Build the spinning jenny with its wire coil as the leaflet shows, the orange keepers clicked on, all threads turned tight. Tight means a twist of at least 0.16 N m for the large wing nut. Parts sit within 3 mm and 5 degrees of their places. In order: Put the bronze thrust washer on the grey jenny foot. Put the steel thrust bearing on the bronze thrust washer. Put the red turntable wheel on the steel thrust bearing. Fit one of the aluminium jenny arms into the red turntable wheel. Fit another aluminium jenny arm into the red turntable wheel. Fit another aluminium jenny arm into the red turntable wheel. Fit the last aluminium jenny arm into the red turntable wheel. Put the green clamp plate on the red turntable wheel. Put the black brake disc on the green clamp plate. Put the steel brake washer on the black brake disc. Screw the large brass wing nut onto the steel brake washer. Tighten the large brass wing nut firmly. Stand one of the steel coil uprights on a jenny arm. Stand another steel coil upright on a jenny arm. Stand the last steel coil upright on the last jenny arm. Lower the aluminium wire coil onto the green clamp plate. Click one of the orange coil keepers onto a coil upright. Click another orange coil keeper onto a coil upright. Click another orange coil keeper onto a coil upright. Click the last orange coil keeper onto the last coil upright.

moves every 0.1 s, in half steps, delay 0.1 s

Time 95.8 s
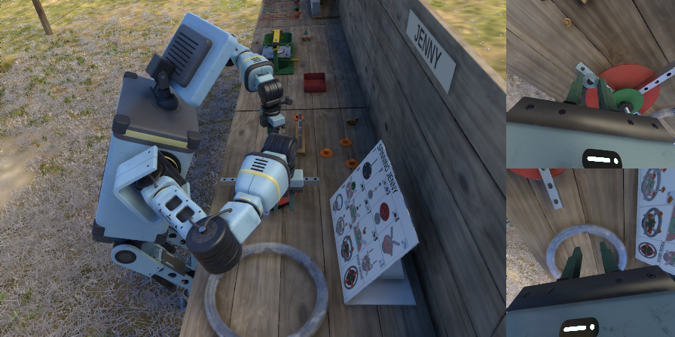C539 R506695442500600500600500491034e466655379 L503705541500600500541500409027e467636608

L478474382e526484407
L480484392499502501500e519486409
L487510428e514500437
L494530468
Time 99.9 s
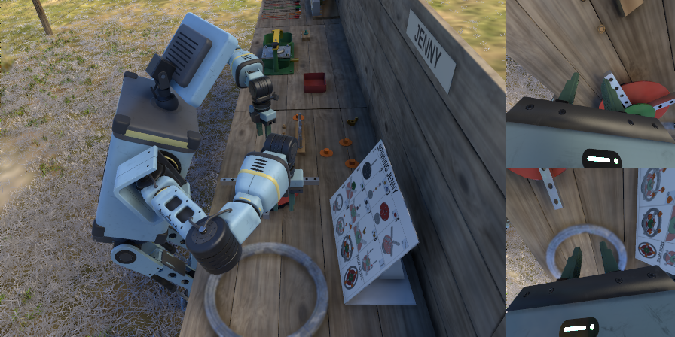C539 R506695442500600500600500491034e466655379 L495711563500600499559499419042e454638627

L496514622501486499500
L495516623500486500500
L494516622501486501500e428528548
L496516622501486501500e435526538
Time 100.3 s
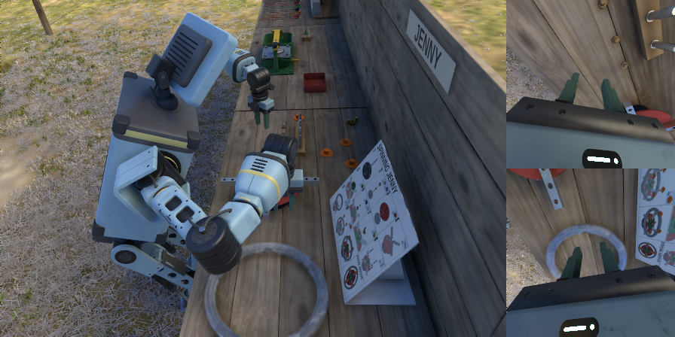C539 R506695442500600500600500491034e466655379 L494714590500600499567499426042e438646642

L496514619501486501500e436528534
L495516621501486499500e440536529
L495514623501486499500e447542525
L495516623501486501500e457532517
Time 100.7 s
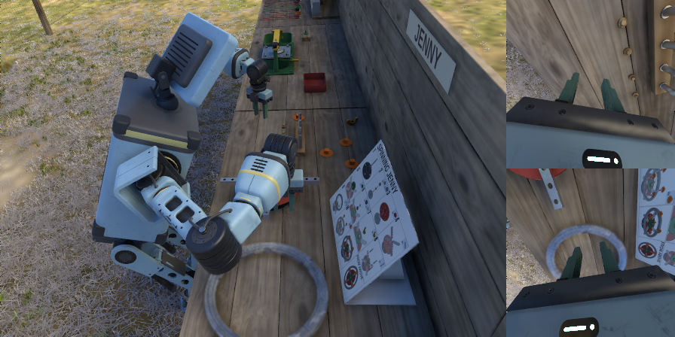C539 R506695442500600500600500491034e466655379 L493717617500600499575499434042e423652650

L495516623501486501500e465520511
L495516621503488500500e473516508
L495514621501488499500e485512505
L496514622501486499500
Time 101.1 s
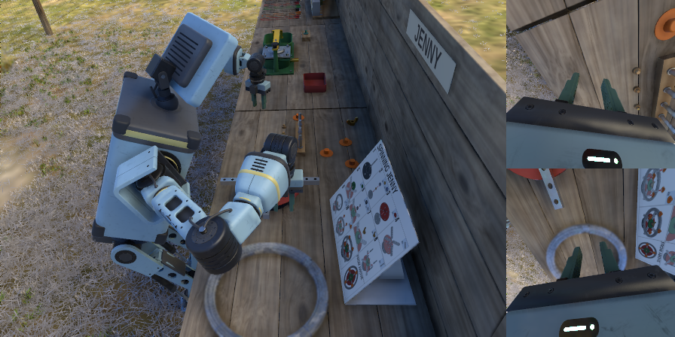C539 R506695442500600500600500491034e466655379 L492721644500600500581500442042e416658653

L495516621500486500500
L496516622500486500500
L498514618503486500500
L498514615503488500500e542500490
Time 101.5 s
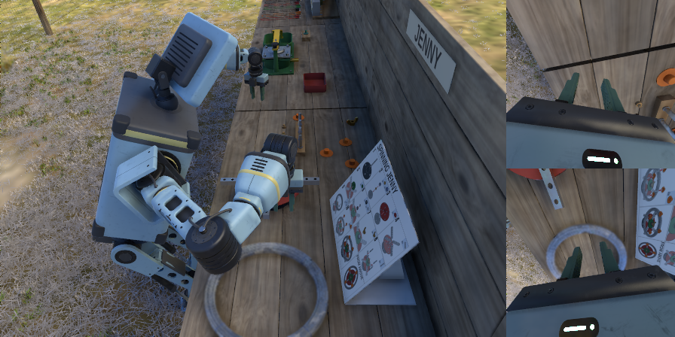C539 R506695442500600500600500491034e466655379 L491724671500600499587500450042e416660653

L500512600501490499500
L500508574501492499500
L500506544503494500500
L504500520
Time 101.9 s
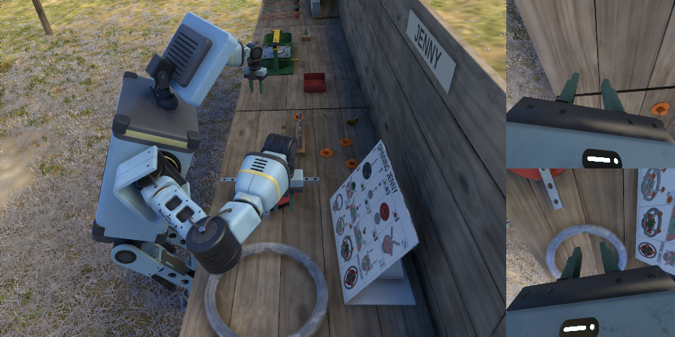C539 R506695442500600500600500491034e466655379 L490727692500600499591500458042e426662650

hold
hold
hold
B500501499
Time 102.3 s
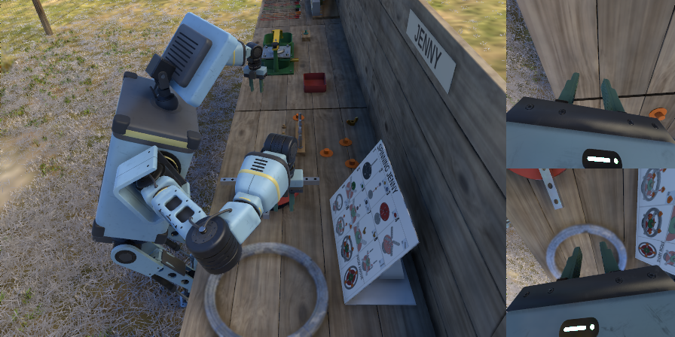C539 R506695442500600500600500491034e466655379 L490727695500600500591500459042e428662649

B499503493
B499508482
B498513470
B498518459
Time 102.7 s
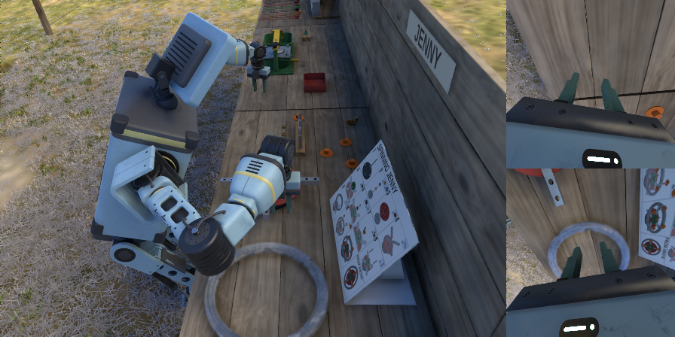C539 R503695440500600500599500487034e462655378 L496726693500600501590500455042e431662650

B497523450
B497527442
B497530434
B497532429
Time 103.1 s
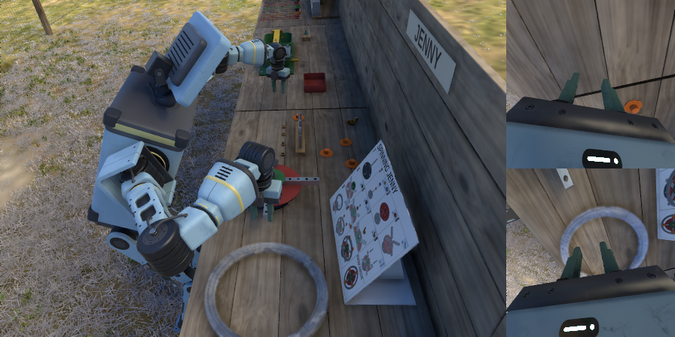C539 R488695434500600500596500471034e440655379 L522727685500600500581500442042e449662652

B497534425
L500502500 B497534423
B497534423
B497534424
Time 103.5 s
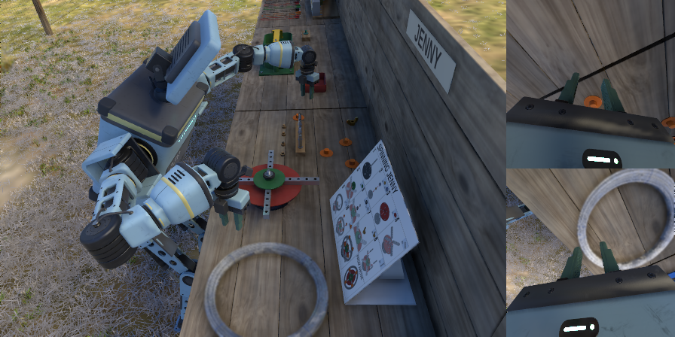C539 R466695429500600500587500450034e407655386 L557727665500600500566500425042e478662651

B497533428
B497530433
B497527439
B497524446
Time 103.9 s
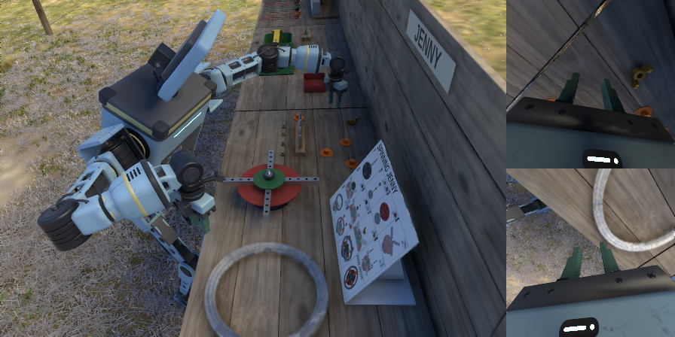C539 R445695429500600500574500432034e376655401 L584727640500600500548500412042e505662642

B498520455
B498515466
B498511476
B499506487
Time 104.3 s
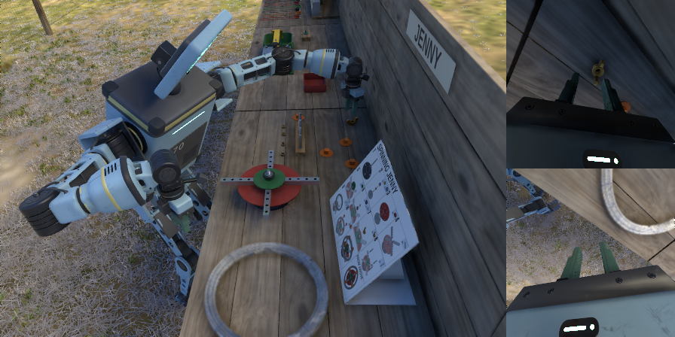C539 R432695431500600500565500424034e359655413 L598727623500600500536500407042e520662634

hold
hold
hold
hold
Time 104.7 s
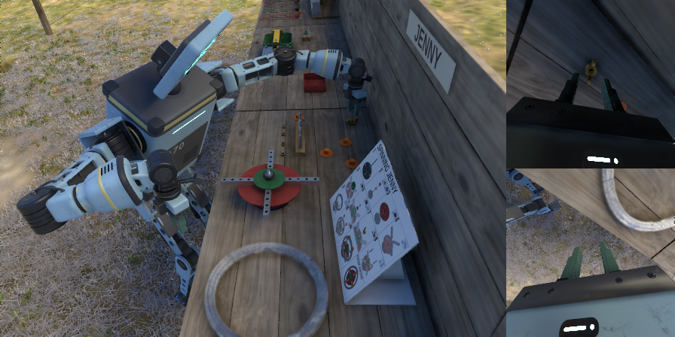C539 R431695431500600500564500423034e357655415 L599727621500600500535500406042e523662633

hold
L499500501
L497502503
L497514503
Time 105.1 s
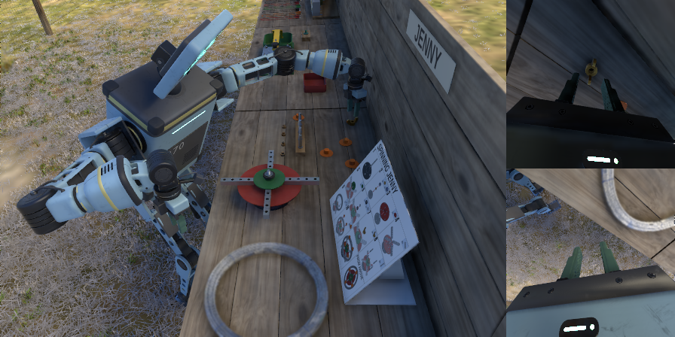C539 R431695431500600500564500423034e357655415 L598727621500600500535500406042e523662633

L499526501
L499520501
hold
L500500500
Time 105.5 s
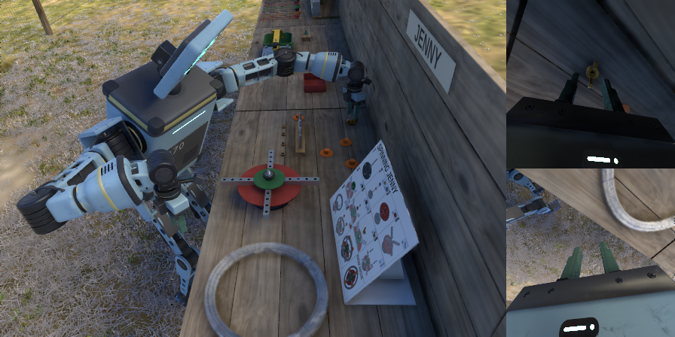C539 R431695431500600500564500423034e357655415 L598731621500600500535500406042e523664634

hold
L501502499
L503512497
L505522494
L504530496499500501500
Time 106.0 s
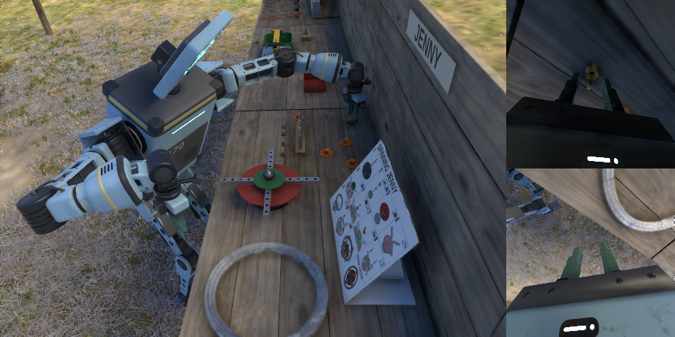C539 R431695431500600500564500423034e357655415 L599732621500600500535500406042e523664633

L501536499
L500534500
L500526500
L500514500
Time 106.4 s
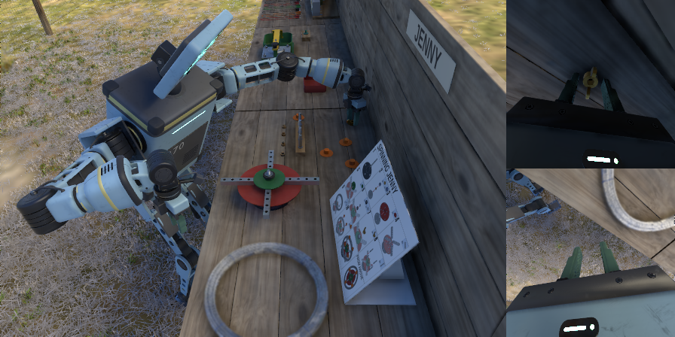C539 R431695431500600500564500423034e357655415 L599739620500600500535500406042e524668630

hold
hold
hold
L500500500500500500460
L500500500500500500460
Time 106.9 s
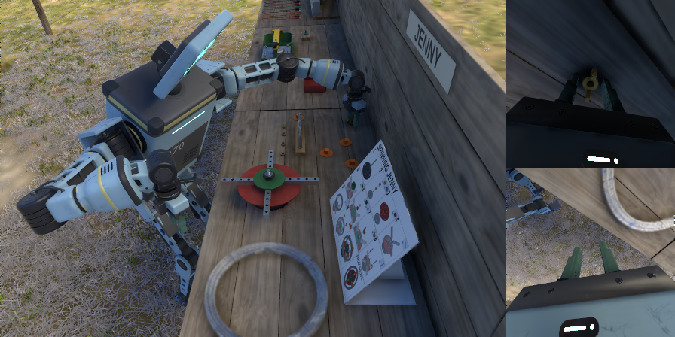C539 R431695431500600500564500423034e357655415 L599741620500600500535500406042e524669630

L500500500500500500461
hold
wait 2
L500492500
L500474500
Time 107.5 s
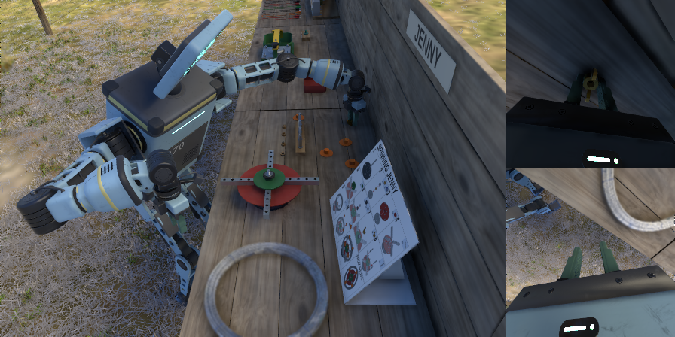C539 R431695431500600500564500423034e357655415 L599741620500600500535500406026e524669630

L488454486500506500500
L467436462500518500500
L448438438500532500500e474462549
L433454422500542500500e476472543
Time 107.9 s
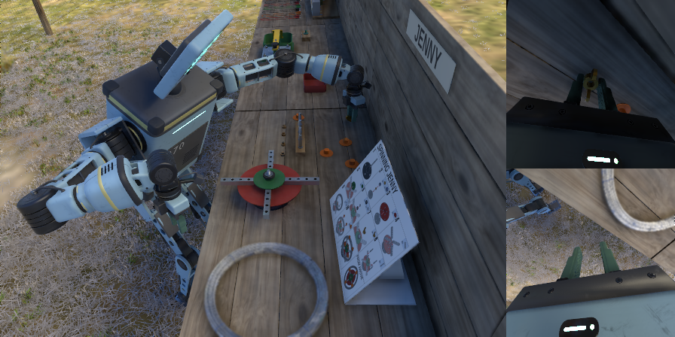C539 R431695431500600500564500423034e357655415 L596732616500600500529500404026e522664635

L423470413499546501500e480486533
L421474408499546501500e485492519
L421474408499546501500e492488509
L421476408501548501500
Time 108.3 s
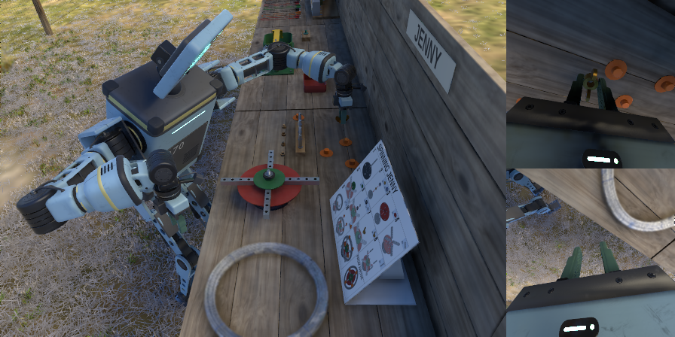C539 R431695431500600500564500423034e357655415 L580723598500600500496500400026e517660643

L423474407501548501500
L423474407499548501500
L421474408499548501500
L421474408500546503500e516476465
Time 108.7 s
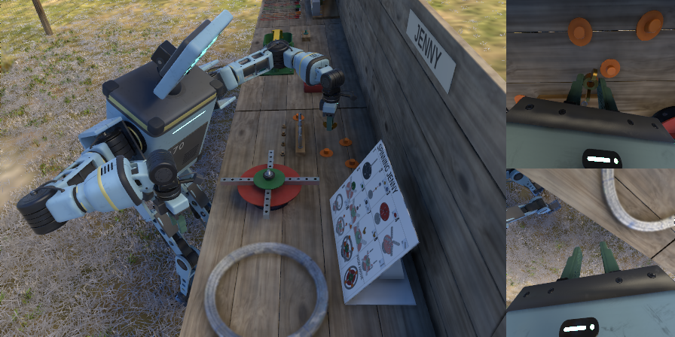C539 R431695431500600500564500423034e357655415 L563718578500600500461500408026e518657641

L423474410500546503500e519470453
L423474410500548500500e519472450
L421474408500548500500e519472444
L421474408499546501500e519470433
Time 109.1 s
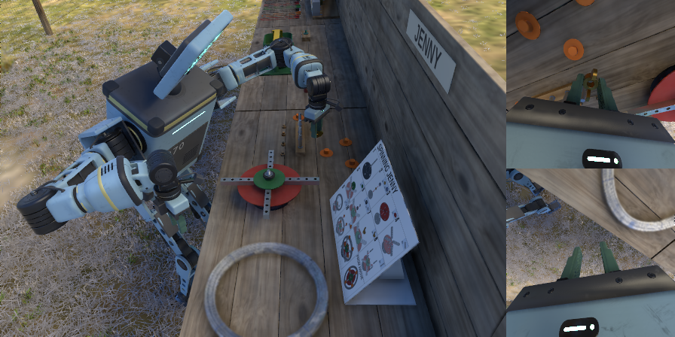C539 R431695431500600500563500423034e357655415 L546712559500600501431500428026e522652632

L423476410499546501500e517472426
L426474410499546501500e514472420
L424474408500546500500e511472412
L423474410500546500500e505472409
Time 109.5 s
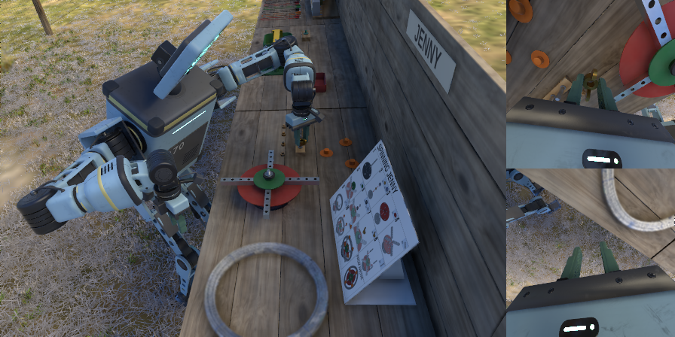C539 R431695431500600500564500423034e357655415 L528706539500600501410500457026e525645615

L423472410499546501500e499474407
L424474411499546501500e493478404
L424478414500546500500e489484406
L426488415499544499500e483490403
